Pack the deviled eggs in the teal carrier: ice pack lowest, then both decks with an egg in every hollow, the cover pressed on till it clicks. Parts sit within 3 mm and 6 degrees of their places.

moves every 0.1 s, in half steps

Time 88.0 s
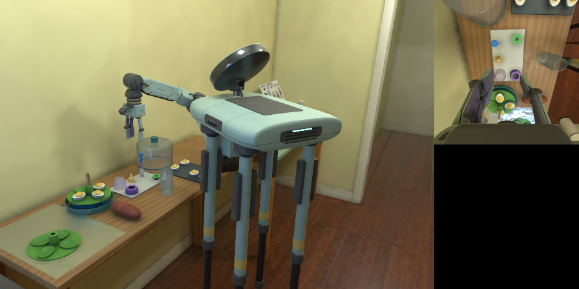C519 R414626644499600500585501447053e480600689

R571486588499502499500
R568488585
R569490586
R568494585e583512524
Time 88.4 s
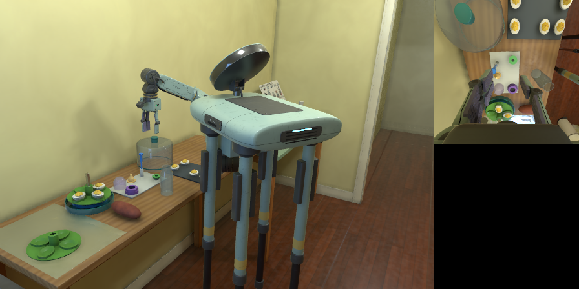C519 R428623662499600499584500446053e498604698

R569500583e592506516
R571506585501502499500e598506510
R572516583e596512506
R572522583e598514501
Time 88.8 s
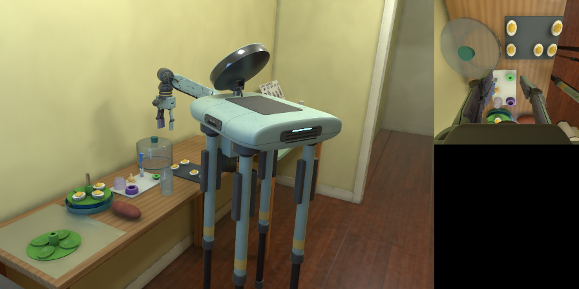C519 R443625680499600500584500445053e518606700

R569530578e599502489
R567540578e605490474
R564550572500502500500e590508480
R558562566e578520484
